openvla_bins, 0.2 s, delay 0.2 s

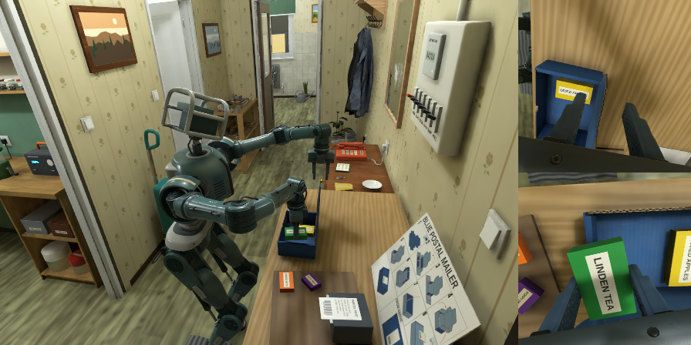R 145 238 1180, 6 90 44, 5 -44 89, 54. L 275 19 1327, 4 93 36, 97 5 -24, 44. Base. Camera 856, -7 -89 -44

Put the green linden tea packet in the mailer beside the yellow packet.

133 139 143 129 137 131 121 128 128 128 128 128 128 102 128 128 128
